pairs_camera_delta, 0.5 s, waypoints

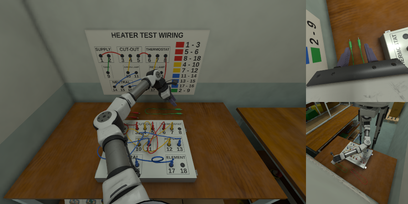R 135 -1 807, 59 63 50, -4 64 -77, 44. Base. Head 0 39. Camera 616, 0 -78 -63

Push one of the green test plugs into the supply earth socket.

position x=+25 y=+49 z=+35 rotation rx=-0.5 ry=+0.0 rz=+0.0 grip=-21 | base forward=+0 left=+0 turn_left=+0.0
